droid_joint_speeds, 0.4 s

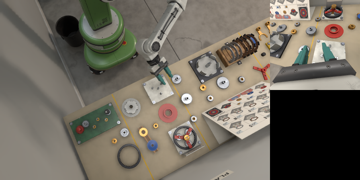R joints -88 72 122 138 0 -75 93, 707 130 90, 76 25 -60, 32 -95 1, 48. Torso joints 525. Camera 880 -158 1073, -19 10 -98, 45 89 1

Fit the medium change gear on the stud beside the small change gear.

[-0.18, 0.04, 0.01, -0.19, -0.01, 0.09, -0.11, 0.49, -0.002]
